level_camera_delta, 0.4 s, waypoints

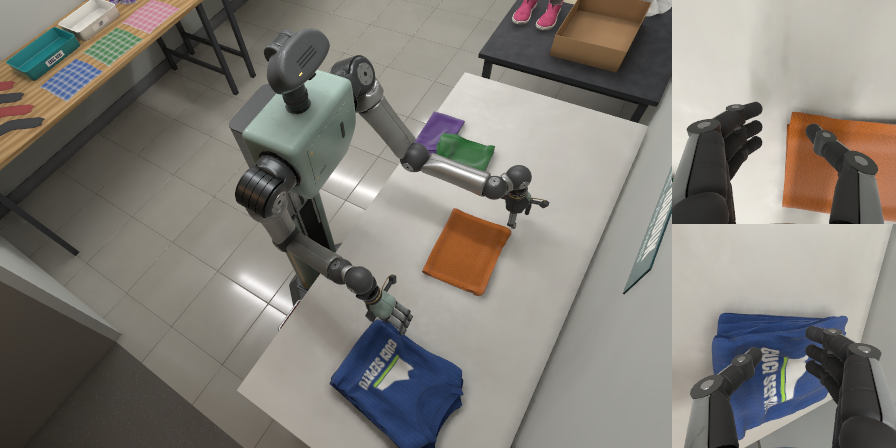R -1 1313 454, 38 90 -22, 78 -44 -45, 50, tips 0 -35 145, 23 33 147, 0 33 147, -23 33 147. L 452 1375 835, 18 98 -2, -52 8 -85, 50, tips 0 35 145, 23 -33 147, 0 -33 147, -23 -33 147. Base. Camera 2266, -12 84 53, 99 14 0

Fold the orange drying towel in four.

R500500500500500500501t500500500i500501500m500501500r500501500 L428501520494500513500t500500500i500500500m500499500r500500500 B500500500
